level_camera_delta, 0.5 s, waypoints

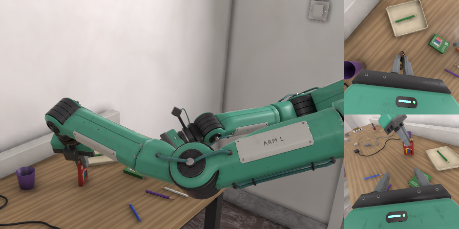R -54 578 1016, -87 41 -28, -30 0 95, 71. L -232 581 1003, 7 88 47, 99 0 -13, 9. Camera 1448, 2 39 92, 100 -4 0

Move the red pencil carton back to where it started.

R500500500 L500500500499500500517
